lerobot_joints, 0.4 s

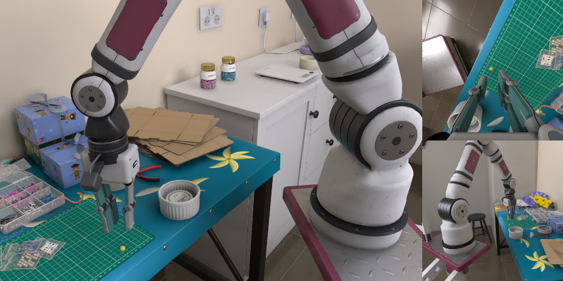R joints -2 27 -8 119 7 34 96, 767 -39 67, -1 0 -100, 96 -29 0, 22. Torso joints 291. Camera 665 508 491, -11 -89 -44, -99 12 0
{"j1.pos": -1.7, "j2.pos": 27.2, "j3.pos": -8.2, "j4.pos": 119.2, "j5.pos": 6.5, "j6.pos": 34.3, "j7.pos": 96.1, "grip.pos": 18, "t1.pos": 291.4}

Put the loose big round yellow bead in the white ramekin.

{"j1.pos": -1.6, "j2.pos": 30.0, "j3.pos": -7.6, "j4.pos": 120.3, "j5.pos": 7.4, "j6.pos": 30.3, "j7.pos": 95.7, "grip.pos": 18, "t1.pos": 291.4}
